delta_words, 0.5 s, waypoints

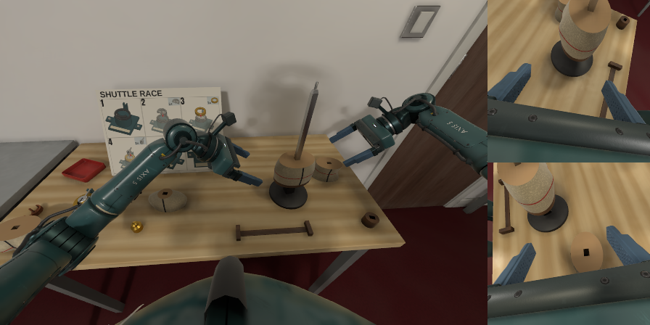R 306 350 444, -74 67 1, -1 -2 100, 105. L 19 344 362, 74 64 21, 26 0 -96, 105. Base. Head -4 42. Camera 487, 0 67 74, 100 0 0

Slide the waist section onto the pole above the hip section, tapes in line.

R right 28 down 21 away 25 tipnear 1 cw 4 tipleft 2 L right 0 tipaway 0 B500500500
